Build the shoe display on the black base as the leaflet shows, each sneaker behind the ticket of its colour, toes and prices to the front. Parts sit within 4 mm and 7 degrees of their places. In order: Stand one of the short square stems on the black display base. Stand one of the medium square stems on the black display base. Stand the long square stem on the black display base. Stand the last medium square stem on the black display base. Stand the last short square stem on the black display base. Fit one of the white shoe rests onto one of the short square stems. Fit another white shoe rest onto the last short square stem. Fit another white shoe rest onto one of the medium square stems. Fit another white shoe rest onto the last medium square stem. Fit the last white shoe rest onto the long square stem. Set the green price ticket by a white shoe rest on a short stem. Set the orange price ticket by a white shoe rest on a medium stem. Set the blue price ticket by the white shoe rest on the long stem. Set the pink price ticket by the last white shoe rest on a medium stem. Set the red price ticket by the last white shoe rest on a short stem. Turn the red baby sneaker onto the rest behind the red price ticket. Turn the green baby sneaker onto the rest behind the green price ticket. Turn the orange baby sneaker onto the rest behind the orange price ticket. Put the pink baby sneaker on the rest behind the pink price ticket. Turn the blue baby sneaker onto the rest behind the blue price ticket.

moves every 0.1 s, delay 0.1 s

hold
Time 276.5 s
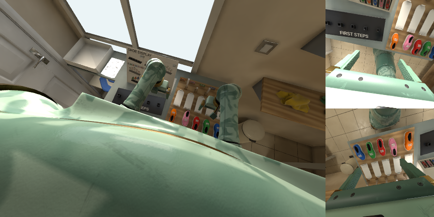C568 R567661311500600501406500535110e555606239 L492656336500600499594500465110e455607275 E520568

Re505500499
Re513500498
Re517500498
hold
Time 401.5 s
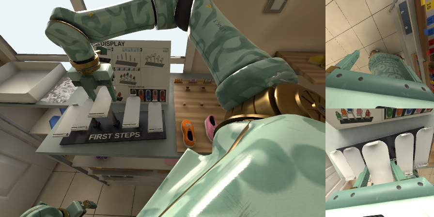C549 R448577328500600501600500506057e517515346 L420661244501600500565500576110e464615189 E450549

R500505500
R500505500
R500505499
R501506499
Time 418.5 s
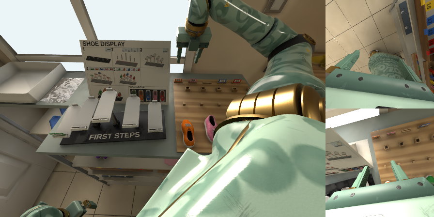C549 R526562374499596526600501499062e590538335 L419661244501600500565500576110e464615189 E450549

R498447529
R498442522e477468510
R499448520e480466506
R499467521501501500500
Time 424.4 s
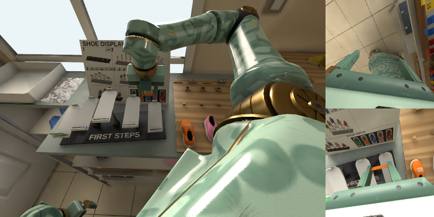C549 R483577337495596529600505501043e555526351 L419661244500600500565500576110e464615189 E450549

R450486476500499502500
R451487474500498502500
R452489473500498502500
R452491472500498502500
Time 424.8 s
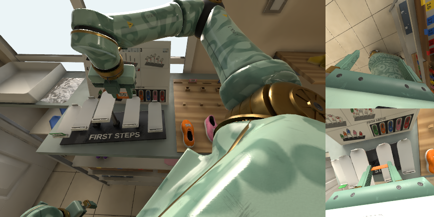C549 R462571327493595529600507503043e530521351 L419661244500600500565500576110e464615189 E450549

R452493471500499502500
R455489471500499502500
R458488472501498502500
R461500473501498502500
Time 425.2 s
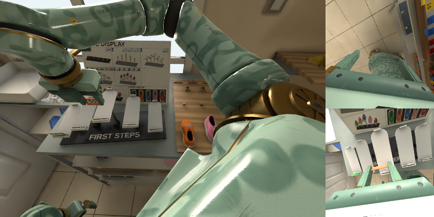C549 R443567315491595529600508504043e508518343 L419661244501600500565500576110e464615189 E450549

R464517475500499502500
R471529480500499502500
R479533485
R489527491
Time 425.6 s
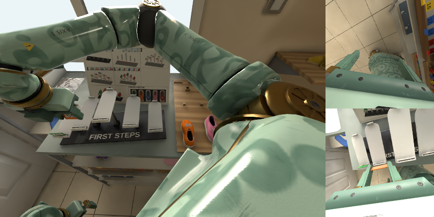C549 R429575306489595530599510506043e493521335 L420661244501600500565500576110e464615189 E450549

R496518496
R499509499
hold
hold
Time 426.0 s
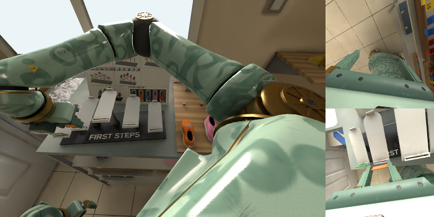C549 R427582304488595530599511506043e490526333 L419661244501600500565500576110e464615189 E450549

R501500500
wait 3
R501502503499501502500
R501505507499502504500
R501506506499501504500
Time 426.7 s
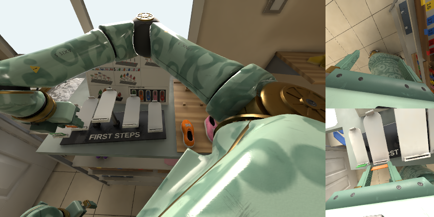C549 R427582305487595530599512506043e490527334 L419661244501600500565500576110e464615189 E450549

R501505502
R500504499
R500505499
R502503500500500499500
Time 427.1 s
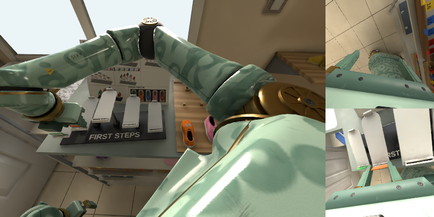C549 R427585306484594529599515505043e492529336 L419661244501600500565500576110e464615189 E450549

R503501500500500498500
R501501500500500494500
R499503500501501490500
R498503501501501491500
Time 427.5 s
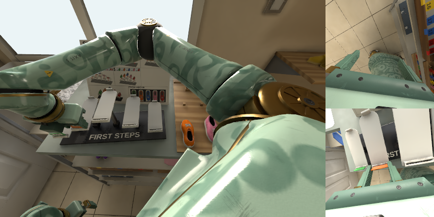C549 R427586306488595529599511505043e491529335 L419661244500600500565500576110e464615189 E450549

R498502501501500495500
R500501501500500498500
R500500501500500499500
hold
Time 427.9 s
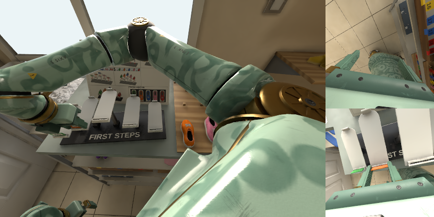C549 R427587307497595530600501504043e487528332 L419661244501600500565500576110e464615189 E450549

hold
hold
R501500500500500500514
R501500500500500500513
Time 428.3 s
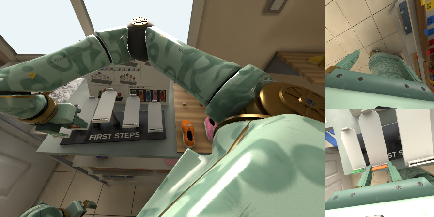C549 R427587307498595530600501504043e487528331 L419661244501600500565500576110e464615189 E450549

hold
hold
R500494499
R500485499
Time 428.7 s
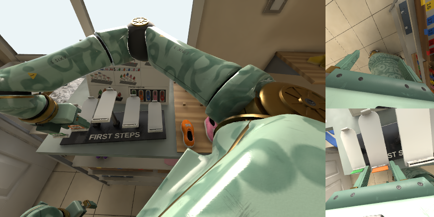C549 R427587307498595530600501504056e487528331 L419661244501600500565500576110e464615189 E450549

R502474501500500500506
R507463503
R517465508
R530478514
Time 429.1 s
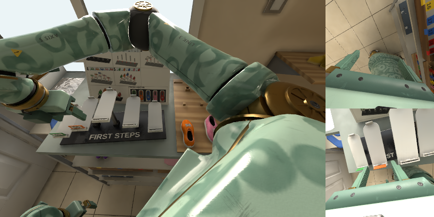C549 R429575308498595530600501504062e489521332 L419661244501600500565500576110e464615189 E450549

R540492521500501500500
R547501524
R550505525499501499500
R551506525
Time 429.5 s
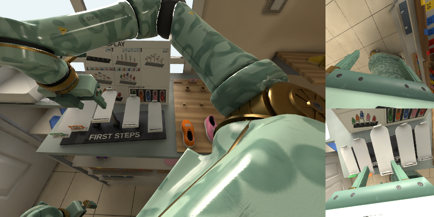C549 R444572316497595530600502504062e504518341 L419661244501600500565500576110e464615189 E450549

R551506525
R551506525500501499500
R551507525
R551508525500501499500
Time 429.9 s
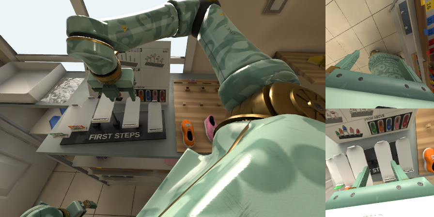C549 R465574327498596529600502503062e527520350 L419661244501600500565500576110e464615189 E450549

R551510525
R552511525500501499500
R552510524
R552510522500501499500
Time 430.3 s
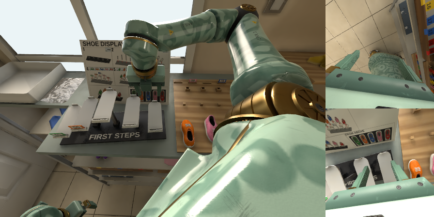C549 R490579339498596529600502502062e554525351 L419661244501600500565500576110e464615189 E450549

R551510523
R550510526
R549510527
R549511528500501499500
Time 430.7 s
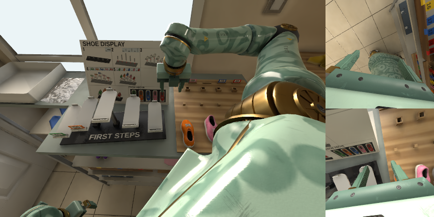C549 R511583349498596529600501501062e581534341 L419661244501600500565500576110e464615189 E450549

R549511530e541521463
R548510531e534520465
R547510532500501499500e528514468
R547510532e521510472
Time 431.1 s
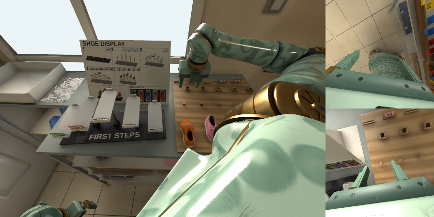C549 R529586360499596528600501501062e599542326 L419661244501600500565500576110e464615189 E450549

R547510533e516509476
R547510533e512507480
R547510533e509506484
R547510533500501499500
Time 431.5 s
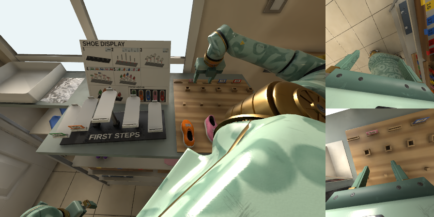C549 R551591376499596527600501500062e606547315 L419661244501600500565500576110e464615189 E450549

R547510533
R547510532e502501496
R547510532501501500500e500503499
R547509532e497503504
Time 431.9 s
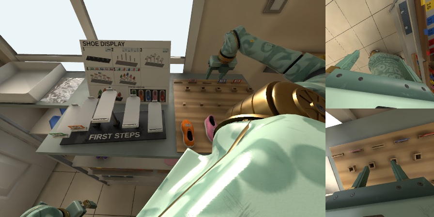C549 R571596389499596527600501499062e608547312 L419661244501600500565500576110e464615189 E450549

R545510531501501499500e495499509
R541510528e493499512
R531511521
R517512511501501499500
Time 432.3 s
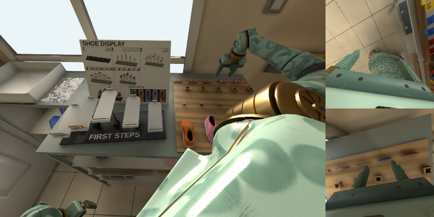C549 R587599400499596527600501498062e606547316 L419661244501600500565500576110e464615189 E450549

R507509504
R503504501
R501501500500500499500
hold
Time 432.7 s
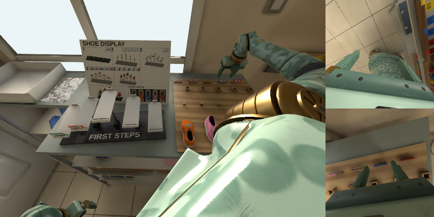C549 R591603403500596527600501497062e605548317 L419661244501600500565500576110e464615189 E450549

hold
hold
R500505499
R500510499
R500516500
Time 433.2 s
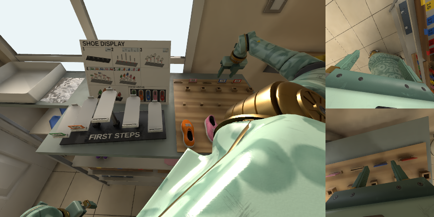C549 R591604403501596527600500497062e605548317 L419661244501600500565500576110e464615189 E450549

R500519500
R500515499
R500509499e499507499
R500504499e499506500
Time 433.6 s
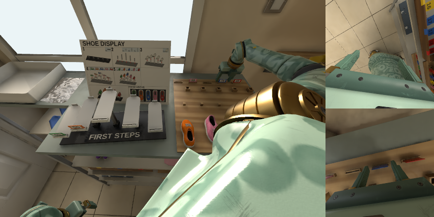C549 R591611403501596527600500497062e604549318 L419661244501600500565500576110e464615189 E450549

Re500502499
hold
R500499500500500500460
R501499500500500500460
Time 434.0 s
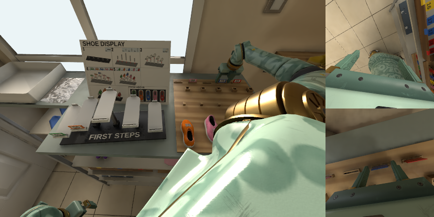C549 R591613403501596527600500497062e604551318 L419661244500600500565500576110e464615189 E450549

R501500500500500500460
R500500500500500500490
R499498500500500500490
R500490499500500500490
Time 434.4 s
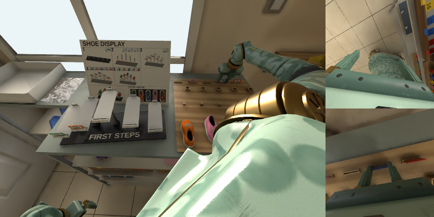C549 R591613404501596527600500497043e604551318 L419661244501600500565500576110e464615189 E450549

R498481498
R487476491
R474476482500499501500
R463480475e508499487
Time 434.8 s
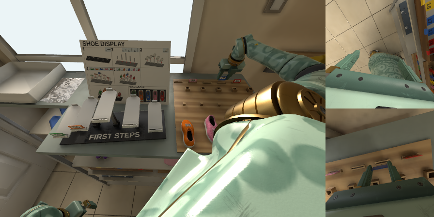C549 R587605401500596528600500497043e605549316 L419661244501600500565500576110e464615189 E450549

R457485471500499501500e506503489
R454487469e504501493
R454488468499499502500e502498497
R454488468499499502500e500497501
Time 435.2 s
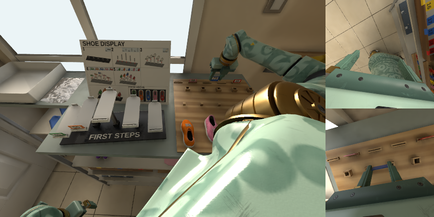C549 R569598388499596528600501499043e608549312 L419661244501600500565500576110e464615189 E450549

R454488468e498500504
R453488468500499501500
R453488469500499502500
R454488468499499502500
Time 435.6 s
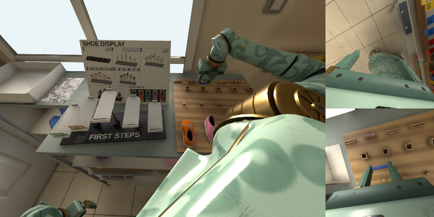C549 R552593377498596529600502500043e608548313 L419661244501600500565500576110e464615189 E450549

R453488468499498502500e485494522
R453488468e482494526
R453487469500499501500
R453487470500499501500
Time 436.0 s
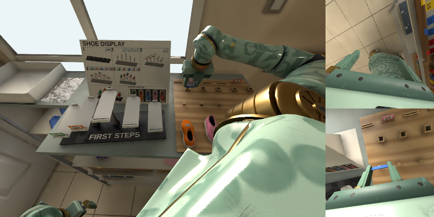C549 R532588363495596529600504501043e602545322 L419661244500600500565500576110e464615189 E450549

R452488471
R451488471
R451487472499499501500
R451487472500499502500e447473531
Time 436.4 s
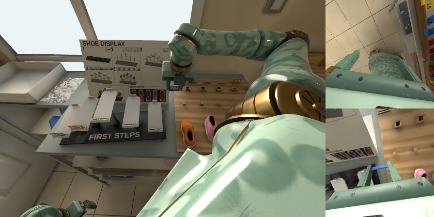C549 R509582349495595529600505502043e587536337 L420661244500600500565500576110e464615189 E450549

R451488472e444472524
R451487471500499502500e440473519
R452487469
R455487467
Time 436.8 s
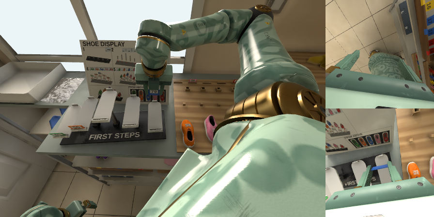C549 R489577338493595530600507503043e563525349 L419661244500600500565500576110e464615189 E450549

R456487464500499502500
R456487464500498502500
R457487464
R457488463500499502500
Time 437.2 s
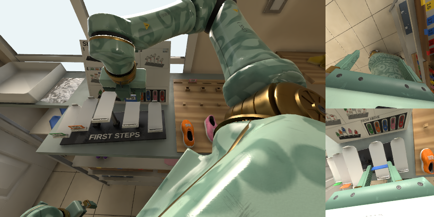C549 R470572323491595530600508505043e536518350 L419661244500600500565500576110e464615189 E450549

R458490464500499502500
R461495467500499502500
R467500472500499502500
R479506482
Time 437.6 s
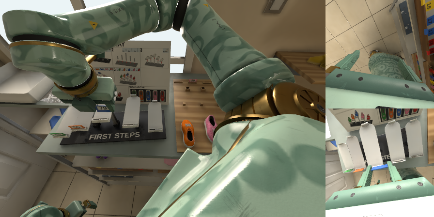C549 R453569309489595530599510506043e513514344 L419661244501600500565500576110e464615189 E450549

R490510492
R497507498
R500502499
hold
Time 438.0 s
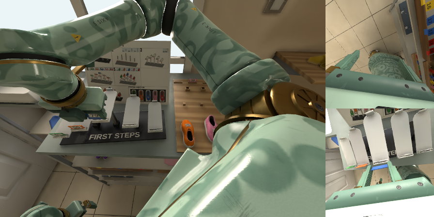C549 R449572306488595530599511506043e505516341 L419661244501600500565500576110e464615189 E450549

hold
hold
R500502505499499502500
R500504508498499504500
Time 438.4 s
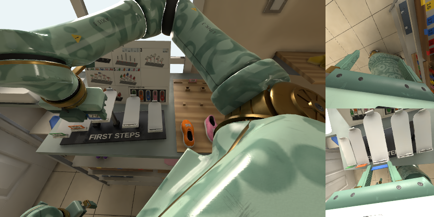C549 R449572306488595530599511506043e505516341 L419661244501600500565500576110e464615189 E450549

R501505505
R501505501
R500505499500500501500
R500504499
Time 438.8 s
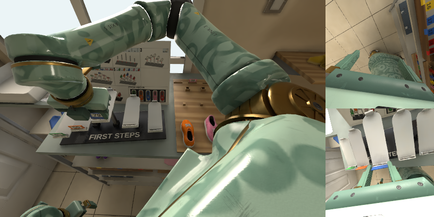C549 R449574308484595528599515507043e508518344 L419661244501600500565500576110e464615189 E450549

R502503500500500500500
R503502501500500498500
R501503501500501494500
R499503501501501490500
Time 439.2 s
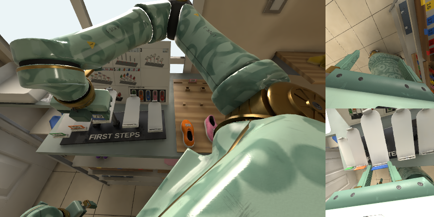C549 R450576308486595528599513506043e508519344 L419661244501600500565500576110e464615189 E450549

R498503500501500491500
R498502501501500494500
R499501501
hold
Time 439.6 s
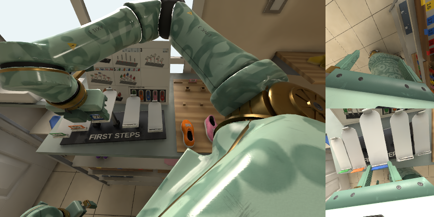C549 R449577308497596529600501506043e504518341 L419661244501600500565500576110e464615189 E450549

R501500500
hold
hold
hold
R500500500500500500515
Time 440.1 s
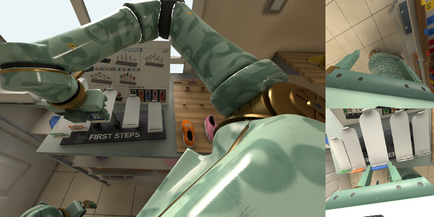C549 R449577308497596529600501506043e504518341 L419661244501600500565500576110e464615189 E450549

R500499500500500500513
hold
hold
R500497500
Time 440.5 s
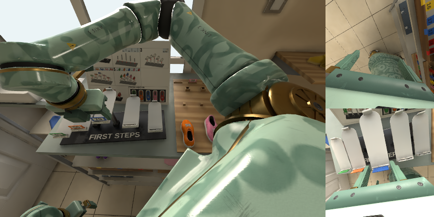C549 R449577308497596529600501506056e504518341 L419661244501600500565500576110e464615189 E450549

R500493500
R500487499
R501482499
R501482499
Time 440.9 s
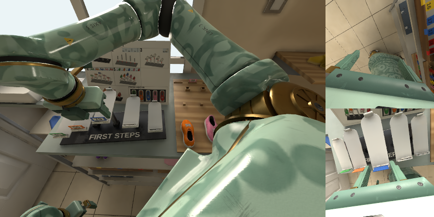C549 R449574308497596529600501506056e504516341 L419661244501600500565500576110e464615189 E450549

R500486500
R500493500
R500497500
hold
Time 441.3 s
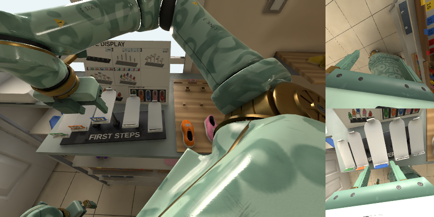C549 R449568308497596529600501506056e505512340 L419661244501600500565500576110e464615189 E450549

hold
hold
B497501495
B487504481
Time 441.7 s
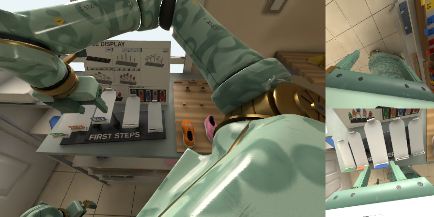C549 R449568308497596529600501506056e505512340 L419661244501600500565500576110e464615189 E450549

B477508465
B471510456
R502499498500500500500 B473510458
B482507472
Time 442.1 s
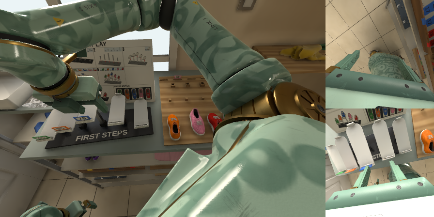C549 R449568308497596529600501506056e501512341 L419661244500600500565500576110e463615190 E450549

hold
hold
R499500501
hold
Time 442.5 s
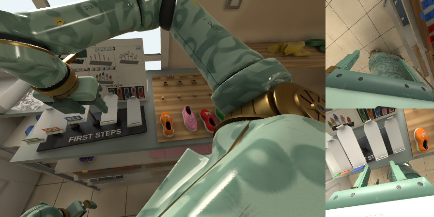C549 R449569308497596529600501506056e505512340 L420661244501600500565500576110e464615188 E450549

hold
hold
hold
hold
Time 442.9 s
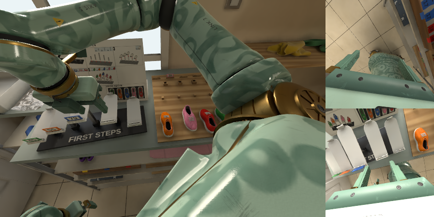C549 R449568308497596529600501506056e505512340 L419661244501600500565500576110e464615189 E450549

hold
R506502506500500500506
R514504514
R525508525
R533511534500499500500
